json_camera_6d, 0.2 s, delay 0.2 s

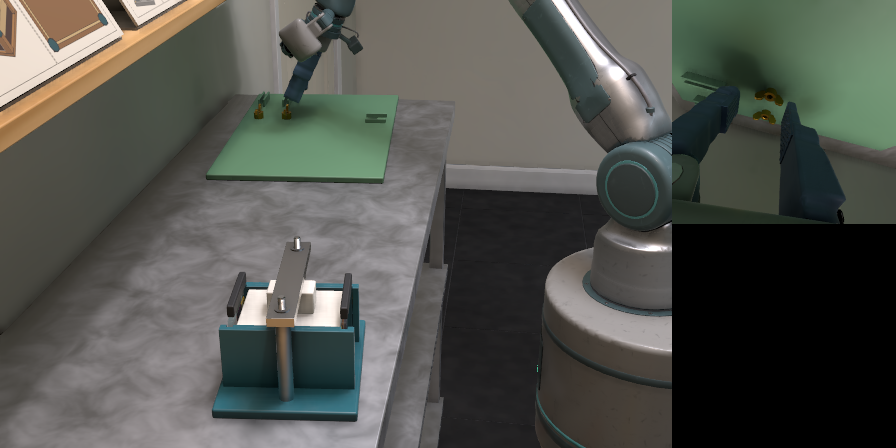R -81 -250 1795, -40 82 41, -11 41 -91, 54. Base. Camera 574, -2 -91 -41
{"arm": {"position": [-0.081, -0.250, 1.795], "rotation": [0.909, 0.408, 0.078, -0.106, 0.408, -0.907], "gripper": 0.054}, "base": [0.000, 0.000, 0.000]}

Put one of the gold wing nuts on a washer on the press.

{"arm": {"position": [-0.084, -0.245, 1.797], "rotation": [0.910, 0.408, 0.078, -0.106, 0.408, -0.907], "gripper": 0.054}, "base": [0.000, 0.000, 0.000]}
